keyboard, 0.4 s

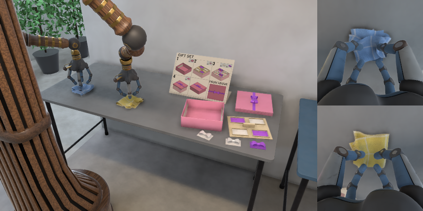R -213 795 1470, 0 100 0, -16 0 99, 43, tips 0 -34 176, 29 0 175, 0 29 174, -29 0 174. L -581 794 1670, -1 100 0, -98 -1 -18, 62, tips 0 41 179, 41 0 179, 0 -41 179, -40 0 178. Base. Camera 858, -1 52 86, 100 3 0

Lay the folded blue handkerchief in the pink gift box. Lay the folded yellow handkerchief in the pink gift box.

R> f38 w2 e2 z18 index 2 0 1 middle 0 2 1 ring -1 0 1 L> a7 f39 w3 e1
